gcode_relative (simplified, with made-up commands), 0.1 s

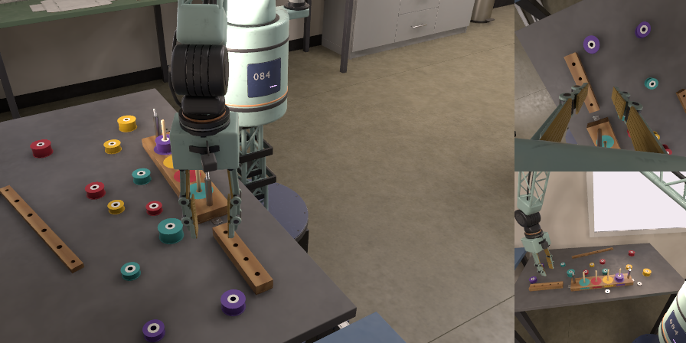R 744 -450 915, -2 0 -100, -45 -89 1, 63. Base. Camera 1492 -731 1574, -74 38 -56, 46 89 -1

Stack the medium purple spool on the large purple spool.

G91 G1 X23.1 Y-2.7 Z-8.1 A0.2 B-0.1 C-1.4 S62.8
